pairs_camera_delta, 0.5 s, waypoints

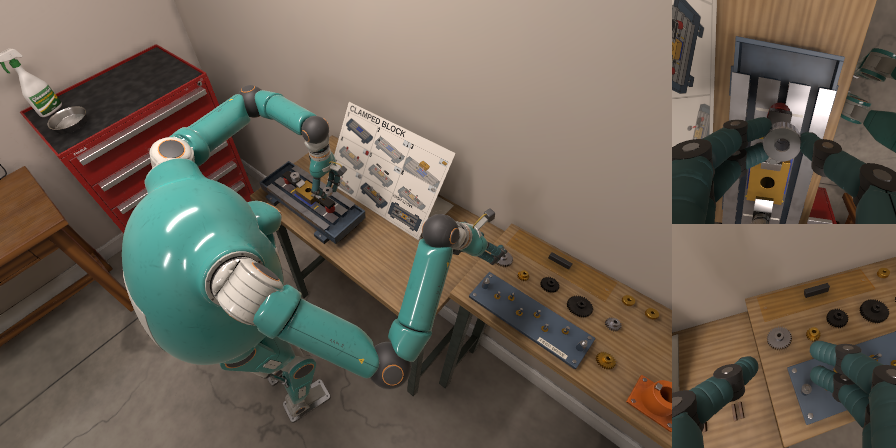R 371 47 986, 68 13 72, 49 65 -58, 41, tips 0 -30 145, 12 29 146, -12 29 147. L -26 -105 1247, 12 61 78, -61 67 -43, 21, tips 0 20 145, 12 -18 147, -12 -19 146. Base. Camera 1066, -11 -62 -78

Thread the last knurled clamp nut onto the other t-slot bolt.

R: position x=+0 y=+0 z=+0 rotation rx=-0.1 ry=+0.1 rz=+0.0 grip=+1 thumb thumb_x=+0 thumb_y=-1 thumb_z=+0 index index_x=+0 index_y=+0 index_z=+0 middle middle_x=+0 middle_y=+0 middle_z=+0 | L: position x=-36 y=-22 z=+37 rotation rx=-1.7 ry=-9.8 rz=-11.5 grip=-15 thumb thumb_x=+0 thumb_y=-15 thumb_z=-5 index index_x=+0 index_y=+12 index_z=-4 middle middle_x=+0 middle_y=+12 middle_z=-4 | base forward=+0 left=+0 turn_left=+0.0
